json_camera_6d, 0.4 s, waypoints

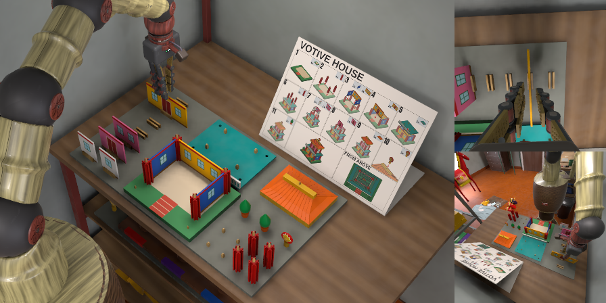R -171 -176 1958, 0 67 75, 67 -55 49, 20. Base. Camera 1461, 0 -66 -75
{"arm": {"position": [-0.171, -0.176, 1.958], "rotation": [-0.741, -0.501, 0.448, 0.672, -0.552, 0.493], "gripper": 0.020}, "base": [0.000, 0.000, 0.000]}

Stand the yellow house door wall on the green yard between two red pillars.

{"arm": {"position": [-0.171, -0.155, 1.980], "rotation": [-0.739, -0.503, 0.448, 0.674, -0.553, 0.490], "gripper": 0.020}, "base": [0.000, 0.000, 0.000]}
